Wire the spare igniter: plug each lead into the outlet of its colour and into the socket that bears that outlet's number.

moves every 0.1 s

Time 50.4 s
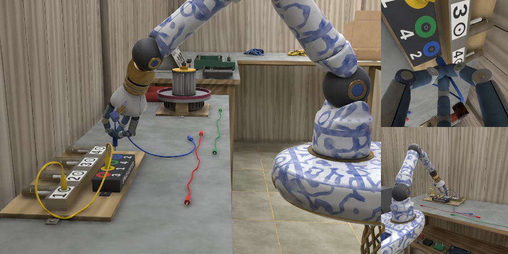C514 R451579542463585537439448560000t500493644i508503644m492503644e542480522

R500504496501500497500
R499506496502500496500
R499506497502500496500
R499506499501500497500
R500505501
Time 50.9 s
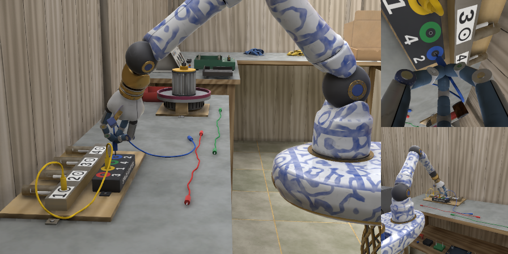C514 R451582541468586539436450559000t500493644i508503644m492503644e539483521

R500504503
R500503503
R500502502
R500502500
R500503499
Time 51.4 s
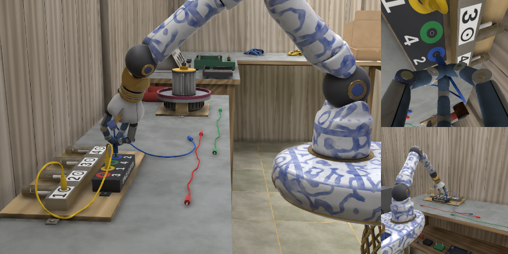C514 R451583541468586539436450559000t500493644i508503644m492503644e538484521

R500503499
R501503500t500503498i492497496m508497496
Rt500500501i496499499m504499499
hold
hold
